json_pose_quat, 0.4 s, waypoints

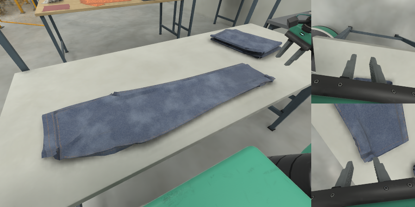R 386 -767 943, 15 0 -99, 96 -26 15, 44. L 448 369 935, 5 0 -100, 100 1 5, 30. Base. Head -26 46. Camera 125 -36 1240, 63 -30 -72, -43 -90 0
{"right": {"position": [0.386, -0.767, 0.943], "rotation": [0.047, 0.791, 0.607, 0.058], "gripper": 0.044}, "left": {"position": [0.448, 0.369, 0.935], "rotation": [0.016, 0.704, 0.710, 0.019], "gripper": 0.030}, "base": [0.000, 0.000, 0.000], "head": [-0.450, 0.800]}

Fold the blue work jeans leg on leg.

{"right": {"position": [0.395, -0.772, 0.940], "rotation": [0.034, 0.822, 0.566, 0.057]}, "left": {"position": [0.448, 0.370, 0.934], "rotation": [0.020, 0.704, 0.710, 0.023]}, "head": [-0.439, 0.800]}
